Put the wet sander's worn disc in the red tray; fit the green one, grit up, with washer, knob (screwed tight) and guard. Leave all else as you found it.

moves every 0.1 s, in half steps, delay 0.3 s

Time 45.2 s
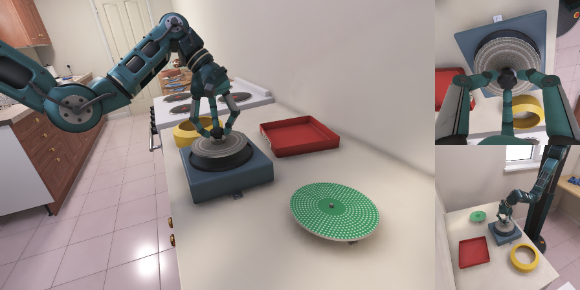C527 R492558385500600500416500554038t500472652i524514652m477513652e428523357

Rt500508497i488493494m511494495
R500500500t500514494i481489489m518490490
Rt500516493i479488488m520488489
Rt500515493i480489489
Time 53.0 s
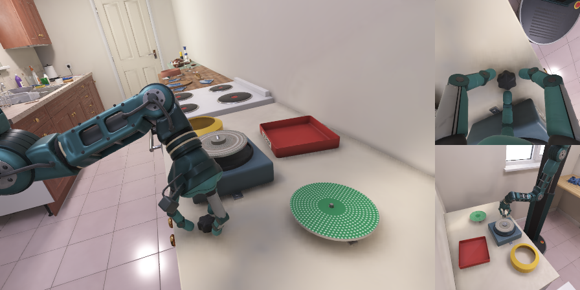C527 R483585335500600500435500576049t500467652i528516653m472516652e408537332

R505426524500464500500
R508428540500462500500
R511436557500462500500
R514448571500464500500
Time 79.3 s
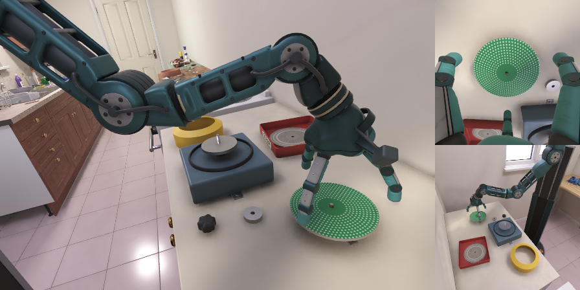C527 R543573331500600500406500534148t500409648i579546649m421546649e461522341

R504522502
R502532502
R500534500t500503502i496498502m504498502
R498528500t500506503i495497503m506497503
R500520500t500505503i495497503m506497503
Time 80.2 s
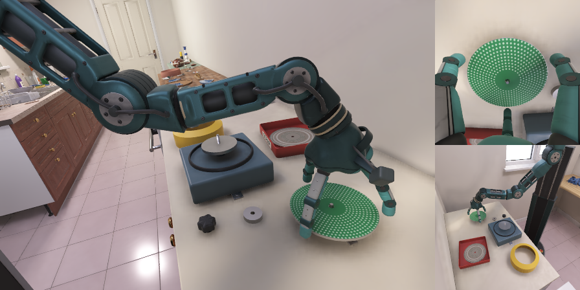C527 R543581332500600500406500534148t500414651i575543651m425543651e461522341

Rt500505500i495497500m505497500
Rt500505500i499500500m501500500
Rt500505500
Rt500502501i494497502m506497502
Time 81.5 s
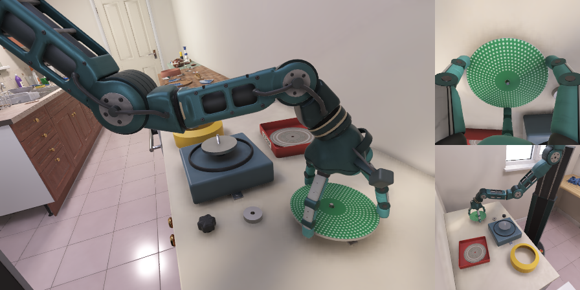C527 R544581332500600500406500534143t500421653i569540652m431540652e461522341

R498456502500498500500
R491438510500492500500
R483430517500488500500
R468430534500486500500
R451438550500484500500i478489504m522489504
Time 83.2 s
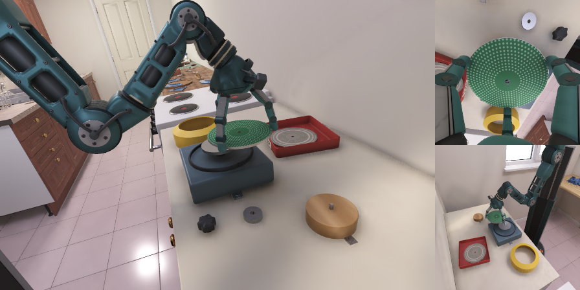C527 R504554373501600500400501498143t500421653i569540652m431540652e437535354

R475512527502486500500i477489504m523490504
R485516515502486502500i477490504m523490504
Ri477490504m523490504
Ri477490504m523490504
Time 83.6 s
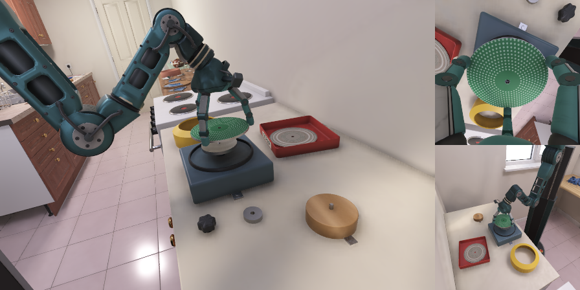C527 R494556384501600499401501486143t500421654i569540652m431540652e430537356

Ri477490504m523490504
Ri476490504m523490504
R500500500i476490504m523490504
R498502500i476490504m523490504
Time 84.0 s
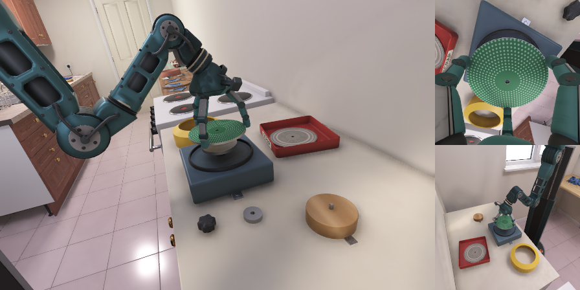C527 R492558385500600500402500482143t500421654i569540652m431540652e428537355

R498504498i476490504m524490504
R500506498i476490504m524490504
R500508498t500512502i476490504m524490504
R498510500i476490504m524490504
R498510500i476490504m524490504
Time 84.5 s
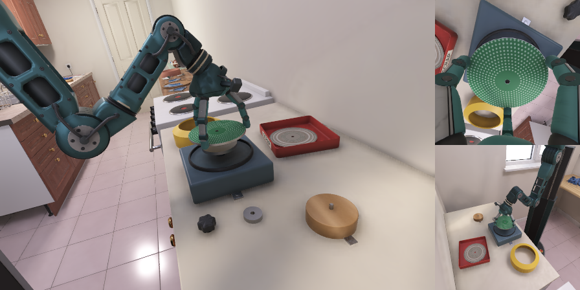C527 R492558385500600500402500482143t500421654i569540652m431540652e427537355

R500508500i476490504m524490504
R500508500i476490504m524491504
R500508500i476490504m524491504
R500508500i476490504m524491504
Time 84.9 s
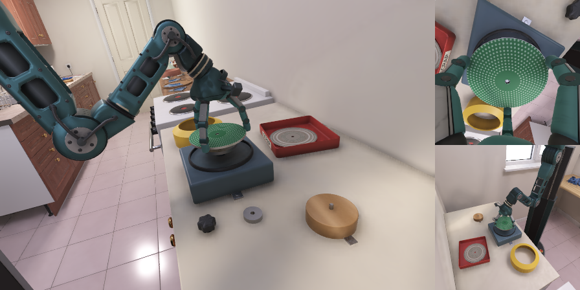C527 R492560385500600500402500482143t500421653i569540652m431540652e426538354

R500508500i476491504m524491504
R500508500i476491504m524491504
R500508500i476491504m524491504
R500508500i476491504m524491504
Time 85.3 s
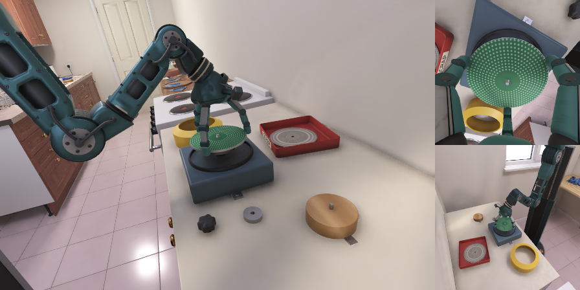C527 R492562385500600500402500482143t500421653i569540652m431540652e425538354

R498508498i476491504m524491504
R498508498t500509503i482493504m518493504
R500506500500498500500t500503501i494498502m506498502
Rt500499500i501500500m499500500
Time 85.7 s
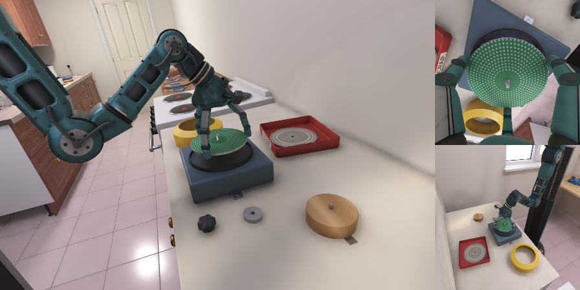C527 R492565385500600500402500482143t500421653i569540652m431540652e425538353

Rt500499500i501501500m499501500
Rt500498500i501501500m499501500
Rt500498500i502501500m498501500
Rt500495498i504502499m496503499
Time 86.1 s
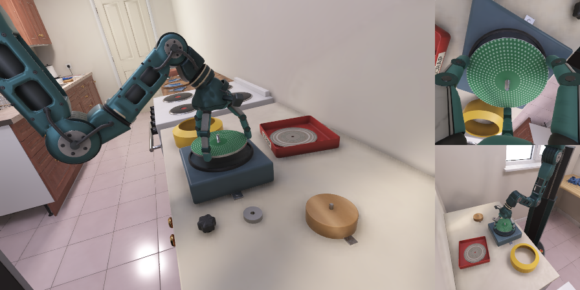C527 R492566385500600500402500481146t500419653i571541652m429541652e424538353

Rt500491496i507504497m492504497
Rm494504497
Rt500495497
hold
hold
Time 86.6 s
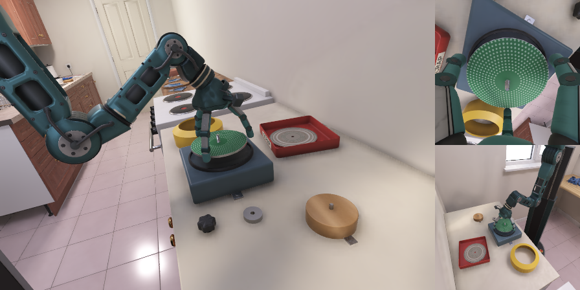C527 R492566385500600500402500481148t500412650i576544650m424544651e424538353

hold
R500496500
R500482500
R500468500500502498500t500505503i497498502m504498502
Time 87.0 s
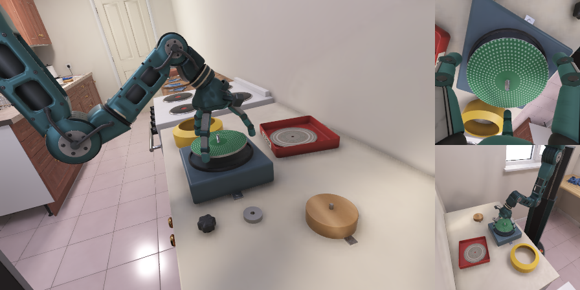C527 R492566385500600500402500481148t500409648i579545649m421546649e424538353

R502460496500514500500t500511504i492495503m509495503
R505462490500526500500t500513503i489493503m512493503
R513468479500532500500t500509502i490494502
R520476467500536500500i491495501m508495501
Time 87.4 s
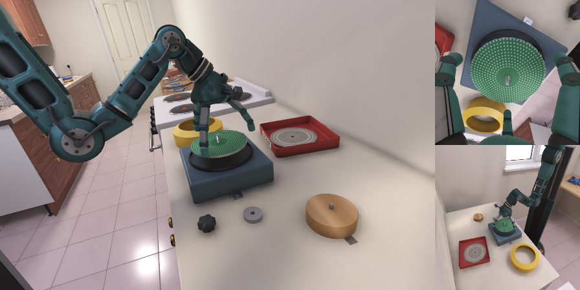C527 R492561385500600500402501483148t500411650i577545650m423545650e425538354

R529480451500536500500i490494500m510494500
R533486440498536502500t500502500i490494500m511494500
R537492434498536502500t500507500i490494500m511494500
R540496432500536500500t500510500i489494500m511494500
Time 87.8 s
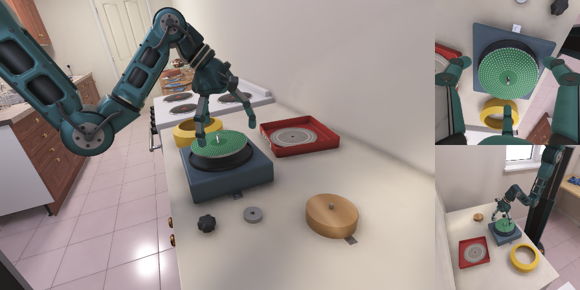C527 R496555379501600501400501508135t500422653i565537653m435538652e430537356

R542500430500536500500t500510500i489494500m511494500
R540502432498536500500t500509499i490494500m511494500
R540504432498536498500t500509499i489494500m511494500
R540506432498536498500t500509500i490494500m511494500
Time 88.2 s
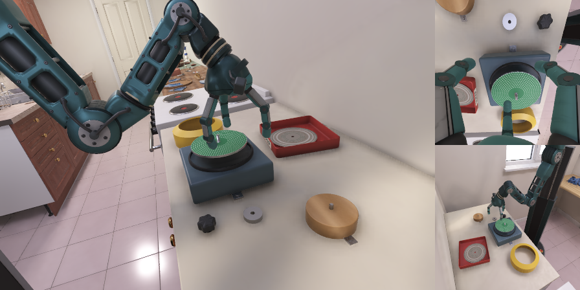C527 R504553365500600501406500534109t500431653i552530652m448530652e436535354

R540508430498536500500t500510500i490494500m510494500
R540512432500534500500t500510500i490494500m510494500
R539516434500534500500t500510500i496498500m504498500
R539520434498536500500t500511500i496497500m504498500
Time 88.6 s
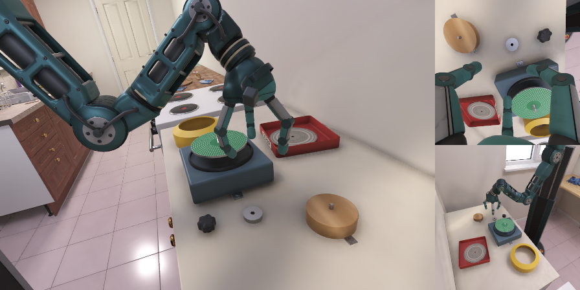C527 R512554350500600500419500558083t500442652i540523652m461523652e443533351

R535526438498536498500t500512500i497498500m503498500
R533532444500536498500t500512500
R528538453500536500500t500502500i496497499m504498499
R520542463498536500500t500505498i490494497m510494497
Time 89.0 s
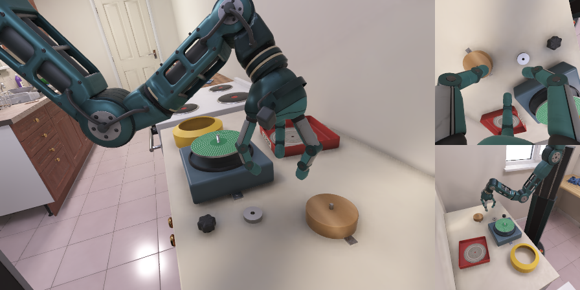C527 R521558335499600500437500578064t500455652i533519653m468519652e450529346

R513540475498536498500t500501500i499500500m500500501
R509538486498536498500t500506499i496498499m504498499
R504530494498536500500t500500501i505503501m495503501
R500524498500532500500t500501501m496502501
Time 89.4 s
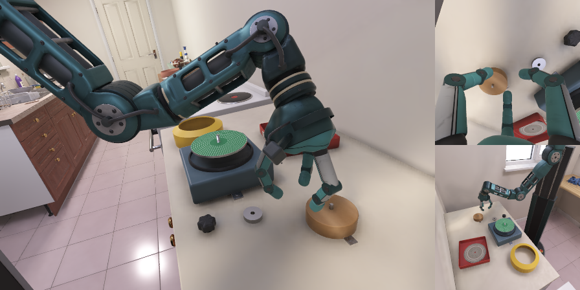C527 R526567325500600500461500592048t500463651i526515651m474515651e455526343

R500512500500520500500i504502501
R500504500
hold
hold
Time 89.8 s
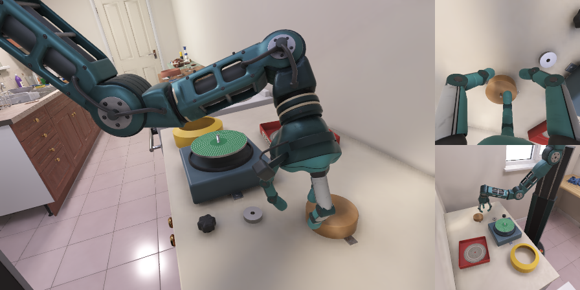C527 R527573324500600500485500599052t500465652i529517652m471517652e459524343

B499500501
B493500510
B482500527
R496498500 B470499541
R492496498 B461499548
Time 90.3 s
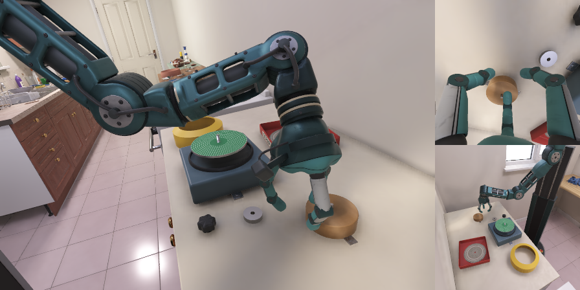C527 R527573324500600500486500599053t500465653i530517652m470517653e459523343

B458499552
R496498496 B459499552
B466499545
B476500532
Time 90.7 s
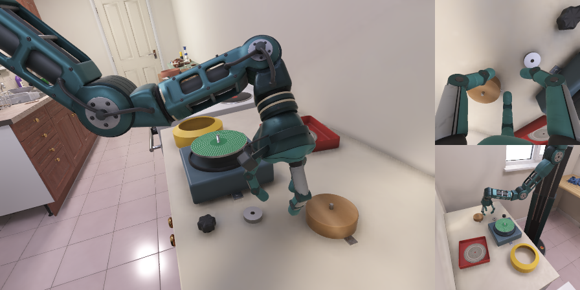C527 R519573334500600499473501596053t500465653i530517652m470517653e449523343

R506504504 B490501513
R506502502
hold
hold
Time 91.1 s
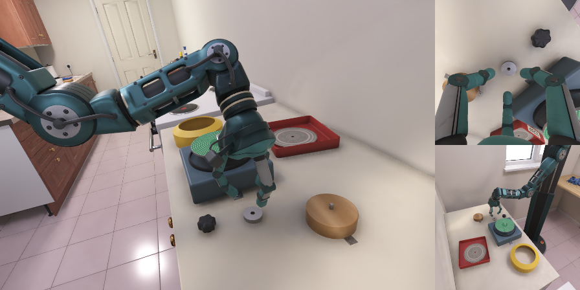C527 R507573339500600500459500591053t500465653i530517652m470517653e437523339

hold
hold
hold
hold
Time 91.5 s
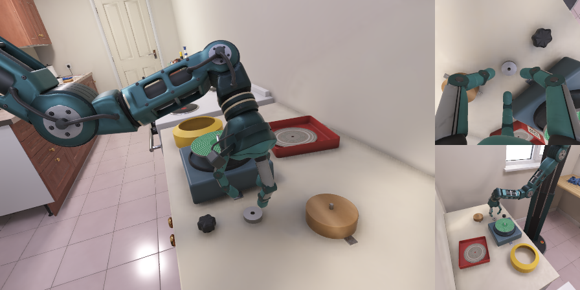C527 R508573339500600499459500591053t500465653i530517652m470517653e437523339

hold
R500518502 B500500500
R498538502
R496552502
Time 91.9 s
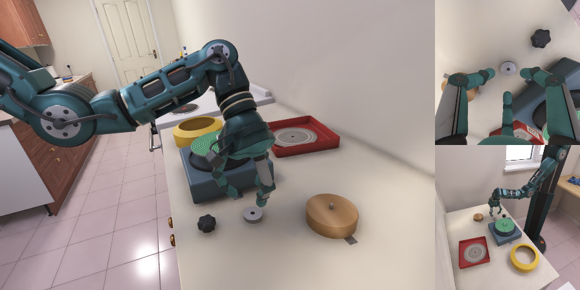C527 R507573339500600500459500591053t500465653i530517652m470517653e437523339

R498554502t500503500i498499500m503498500
R498546500t500505500i496498500m505497500
R500534500t500505500
R500518500t500505500i496498500m505497500
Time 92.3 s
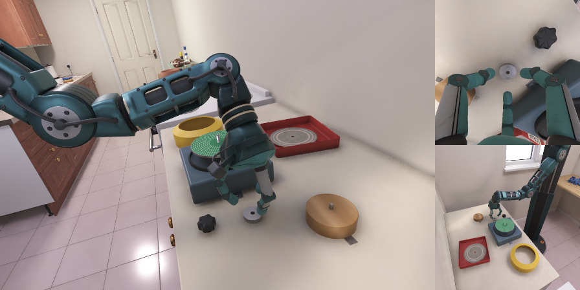C527 R507580340500600500459500591053t500465653i530517652m470517653e436524339

Rt500505500i496498500m505497500
Rt500505500i496498500m505497500
Rt500505500i496498500m505497500
R500498500t500503500i496498500m502499500
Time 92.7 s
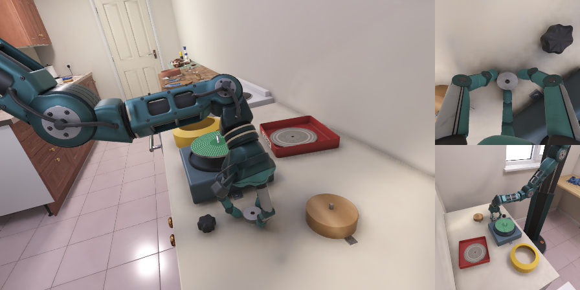C527 R507587340500600500459500591043t500471653i526515652m475515653e436523339

R500496500t500503499i497498499m504498498
Rt500507497i492495497m510494496
Rt500511495i487493494m515492493
Rt500511495i486492493
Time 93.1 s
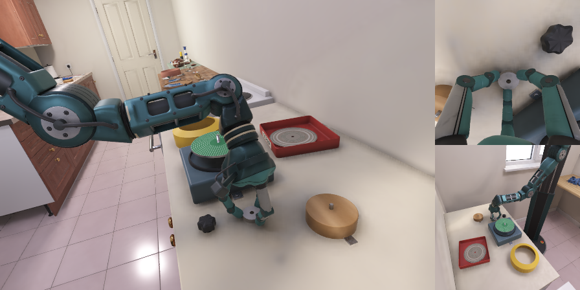C527 R507587340500600500459500591035t500475653i524514653m478513653e436524339

hold
R500498500500498500500
R500486500500490500500
R500472500500482500500
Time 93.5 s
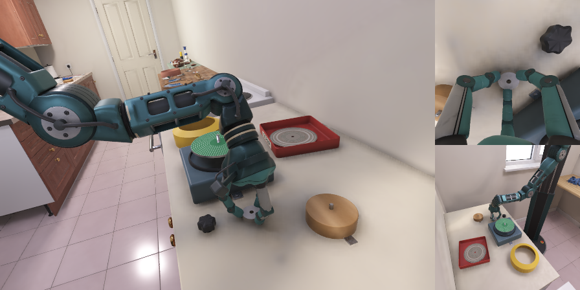C527 R507587340500600500459500591033t500477652i523513652m479512652e436524339

R498460502500474500500
R498450506500468500500
R495438512500464500500
R495430520500464500500
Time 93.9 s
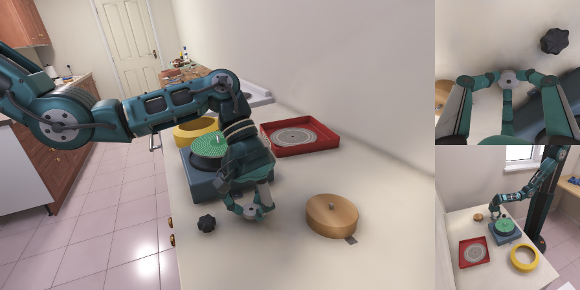C527 R507584340500600500453500588033t500477652i523513652m479512652e435525339

R490434530500466500500
R488440537500466500500
R484446547500464500500
R481452555500464500500
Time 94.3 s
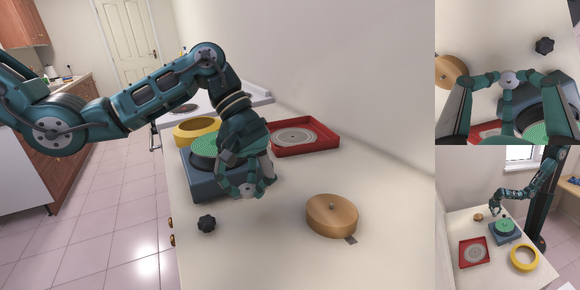C527 R506571342500600499432500573033t500477652i523513652m479512652e432527338

R479460563500466502500
R478468569500466502500
R476476571502464500500
R476484573502464500500
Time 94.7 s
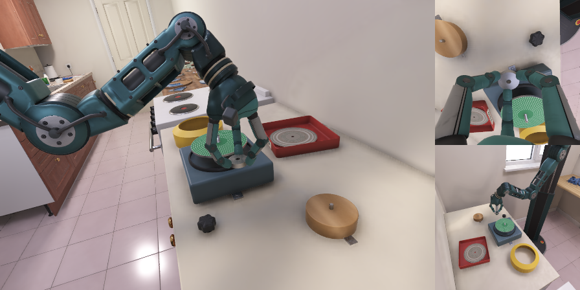C527 R503559352501600499415501553033t500477652i523513652m479512652e430527341

R478490569500466500500
R479494565500466500500
R481498557502466500500
R483502551502466500500
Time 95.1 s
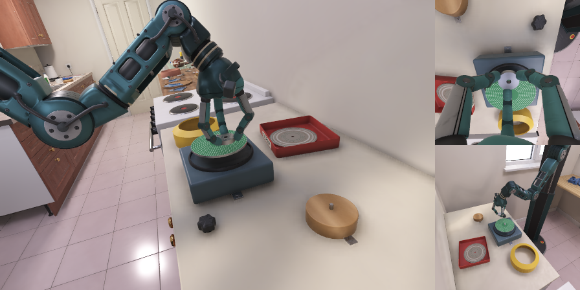C527 R498554367500600499404501528033t500477652i523513652m479512652e428527347

R486506541500466500500
R490510530500464502500
R495512518502464502500
R498514508502468500500
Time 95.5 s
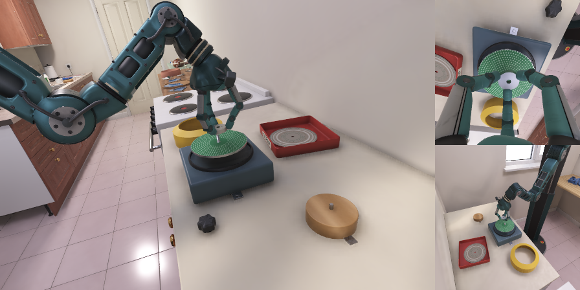C527 R494553380501600500400501503033t500477652i523513652m479512652e426527350

R498510502500480498500
hold
R500500500502500500500
hold
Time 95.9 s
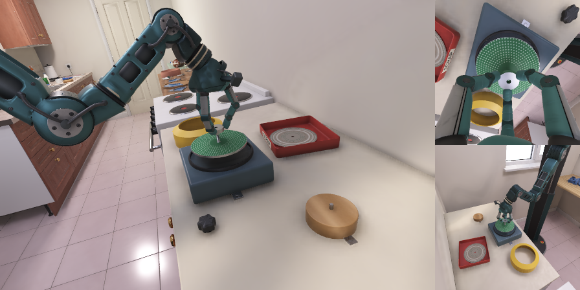C527 R492556385500600500403500477033t500477652i523513652m479512652e425528350

hold
Rm514493493
R500502500
R502506502
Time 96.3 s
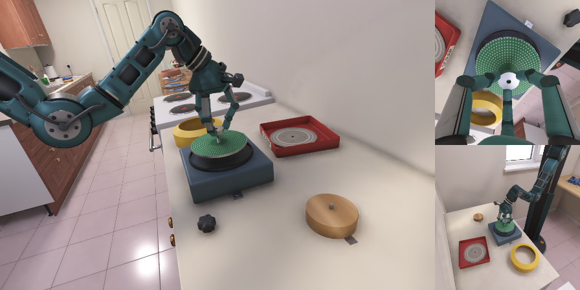C527 R492556385501600500403501474033t500477652i523513652m479512652e425528349

R502508502
R500508500m514493494
R500510500m514493494
R500510500m514493494
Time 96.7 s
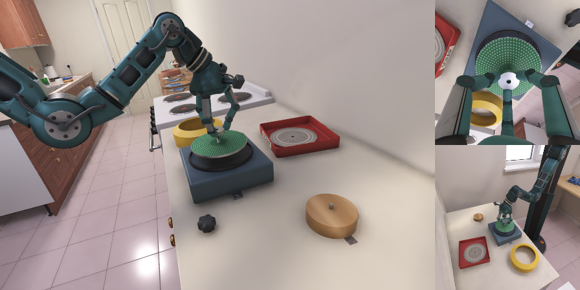C527 R493557385501600500403501474033t500477652i523513652m479512652e425528349

R500508500m514493494
R500508500m514493494
R500510500m514494494
R500510500m514494494
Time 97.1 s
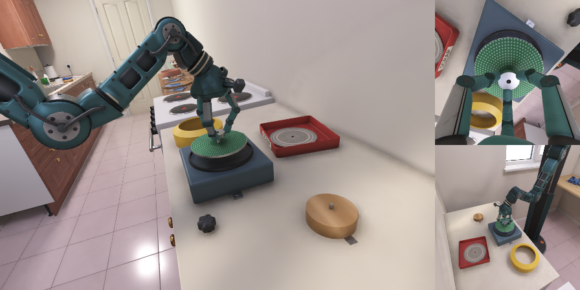C527 R493559385500600500403501474033t500477652i523513652m479512652e424528349

R500508500m514494494
R500508500m514494494
R500510500m514494494
R500508500t500507497i489494495m511495495
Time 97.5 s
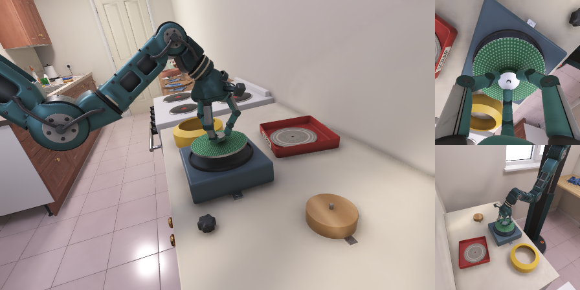C527 R493561385500600500403501474033t500477652i523513652m479512652e424529348

R498504500t500502499i496498499m504498499
R498502500498498500500t500499500i501500500m499500500
Rt500499500i501501500m499501500
Rt500498500i502501500m499501500
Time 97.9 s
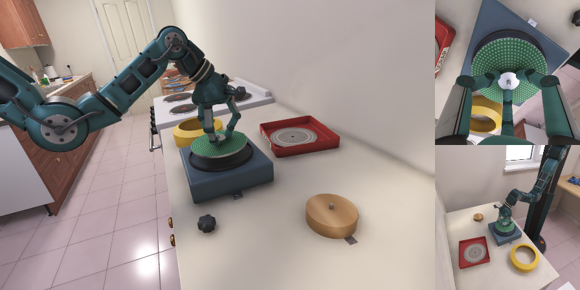C527 R493563385501600500403501474033t500476652i523513652m479512652e423529348

Rt500498500i502501500m498501500
Rt500494500i505503500m495503500
Rt500492500i506503500m493504500
Ri504502500
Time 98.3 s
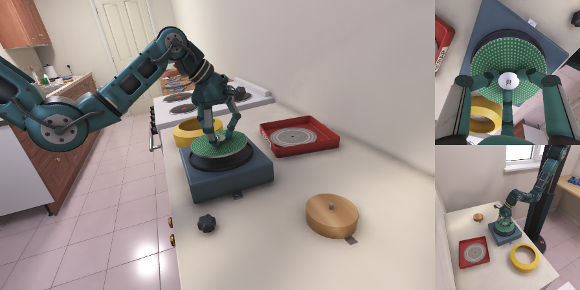C527 R493563385501600499404500473038t500474652i525514652m477513653e423529348

R500498500
R500484500500504500500
R500472498500508500500m501499500
R500470494500520500500t500504499i495497499m506497498
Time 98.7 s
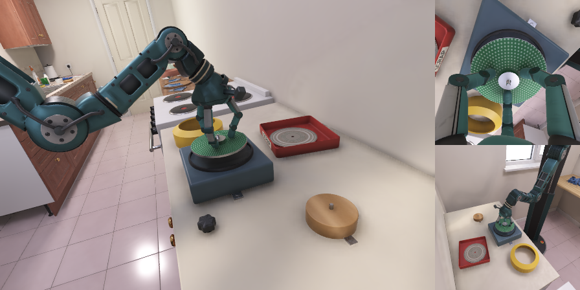C527 R493563385501600499404500473051t500466652i530517652m471517653e423529348

R497474486500530500500t500501500i499499500m501500500
R493480474500534500500
R492486462500536500500
R491490447500536502500
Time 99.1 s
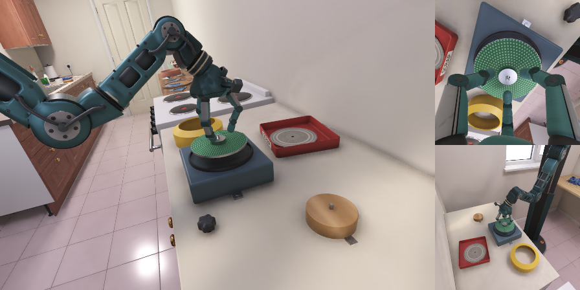C527 R493558384501600500401501484048t500467652i528516652m473516652e424528349

R489494437500536502500
R488498431500536500500
R486502431498534500500
R486504431498534500500
